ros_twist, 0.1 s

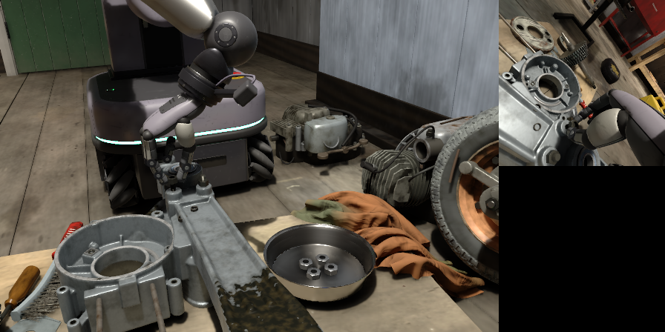R 533 -99 218, 0 0 -100, -10 -100 0, 4, tips 13 27 105, 13 50 106, 5 37 62, -8 34 55. Camera 1096 -178 465, -87 30 -39, 34 94 -4

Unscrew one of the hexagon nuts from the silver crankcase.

twist: {linear: {x: 0.001, y: -0.004, z: -0.001}, angular: {x: -0.03, y: -0.03, z: 2.05}}
gripper: {position: 0.001}
thumb: {thumb_x: -0.004, thumb_y: 0.012, thumb_z: -0.001}
index: {index_x: 0.000, index_y: 0.000, index_z: 0.000}
middle: {middle_x: 0.000, middle_y: 0.000, middle_z: -0.010}
ring: {ring_x: 0.000, ring_y: 0.000, ring_z: -0.010}
